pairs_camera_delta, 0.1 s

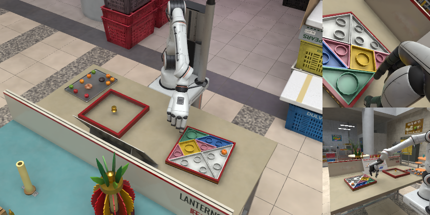R 110 103 1828, -1 76 65, -16 64 -75, 27, tips 21 33 177, 21 101 179, 9 62 105, -14 57 94, -30 56 84. Base. Camera 1348, 2 -75 -66

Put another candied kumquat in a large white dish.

position x=-53 y=-24 z=+26 rotation rx=+0.4 ry=+4.6 rz=+4.7 thumb thumb_x=+0 thumb_y=+0 thumb_z=+0 index index_x=+0 index_y=+0 index_z=+0 middle middle_x=+0 middle_y=+0 middle_z=+0 ring ring_x=+0 ring_y=+0 ring_z=+0 little little_x=+0 little_y=+0 little_z=+0 | base forward=+0 left=+0 turn_left=+0.0
